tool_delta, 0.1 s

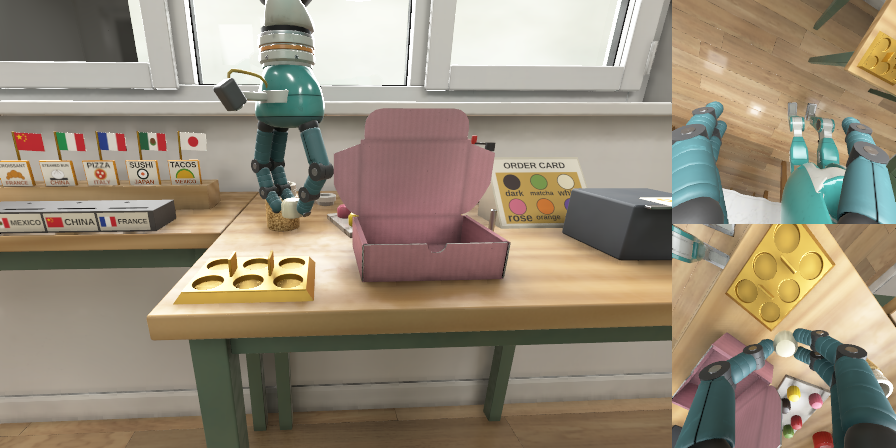R -52 89 374, 0 100 0, -75 0 66, 20, tips 0 -19 145, 12 18 147, -12 18 147. L -327 -74 135, 0 100 0, 92 0 39, 126, tips 0 75 145, 12 -74 147, -12 -74 147. Base. Head -23 18. Camera 169, 0 30 95, 100 0 0

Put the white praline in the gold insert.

R514480510501501500485t500504499i500497499m500497499 L500500500 B500500500
